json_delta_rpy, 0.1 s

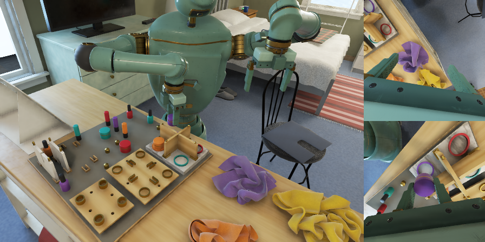R 452 -95 115, 0 0 -100, 95 31 0, 41. L 543 189 293, 0 0 -100, 0 100 0, 110. Camera 1190 -161 634, -81 11 -58, 10 99 5

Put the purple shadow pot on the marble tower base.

{"right": {"position": {"x": 0.5, "y": 1.1, "z": -11.8}, "grip": 0.28}, "left": {"position": {"x": 0.0, "y": 0.1, "z": 0.0}}}
